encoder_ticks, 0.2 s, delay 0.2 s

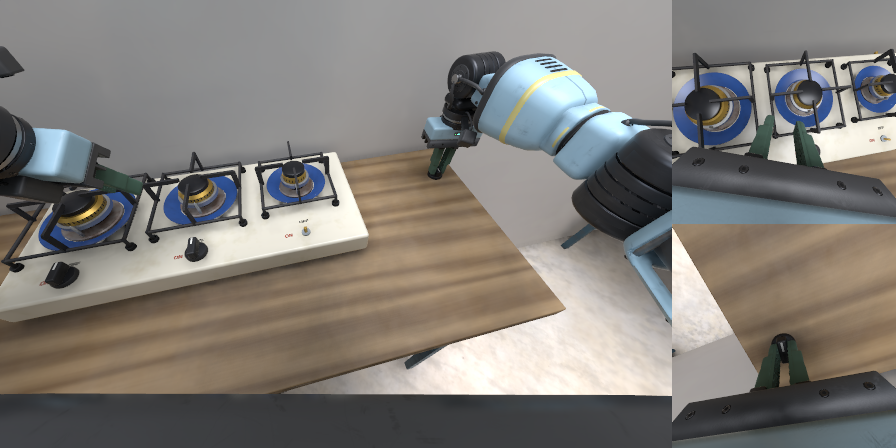R joints 115 19 -85 41 -94 90 -165, 687 -249 22, -2 1 -100, -10 99 2, 12. L joints 100 70 -48 132 -103 94 50, 465 314 171, 49 -4 -87, -10 -100 -1, 28. Torso joints 374. Base. Head 0 52. Camera 201 0 419, 62 0 -79, 0 -100 0
3360,2270,1084,2512,975,3075,173,12,3189,2847,1504,3551,878,3122,2622,28,374,0,0,2048,2049,2640

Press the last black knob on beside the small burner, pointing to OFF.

3381,2286,1090,2564,981,3102,268,0,3189,2847,1503,3551,878,3122,2621,28,374,0,0,2048,2051,2640
